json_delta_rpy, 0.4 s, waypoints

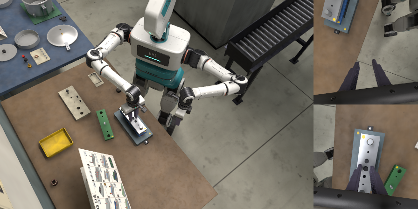R 464 22 113, 1 0 -100, 86 -50 1, 25. L 400 281 182, 0 0 -100, -100 1 0, 40. Base. Camera 1100 339 1453, -50 -14 -86, -39 92 7

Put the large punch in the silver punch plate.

{"right": {"position": {"x": -0.7, "y": -3.1, "z": 16.5}, "grip": 0.25}}
